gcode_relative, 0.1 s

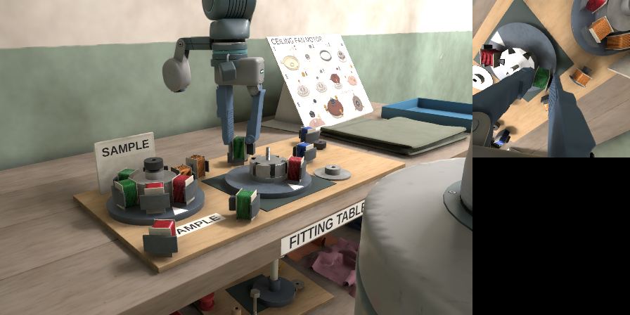R 574 -110 94, -1 0 -100, 85 53 0, 30. Camera -17 343 292, 75 -59 -31, -62 -78 -1

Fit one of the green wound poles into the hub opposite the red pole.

G91 G1 X-0.5 Y0.1 Z-1.4 A0.0 B0.0 C0.0 S20.5
